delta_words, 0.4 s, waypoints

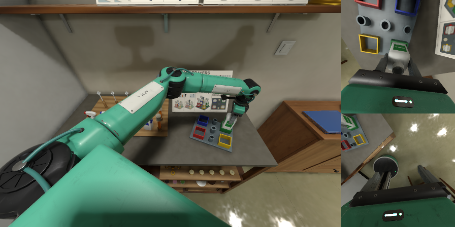R 512 195 88, 0 100 0, 87 0 -49, 110. L 361 509 453, -1 100 0, 39 0 92, 53. Base. Head 29 46. Camera 1488, 0 72 70, 100 0 0

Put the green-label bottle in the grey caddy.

R away 1 L right 0 tipaway 0 open 23 B500500499
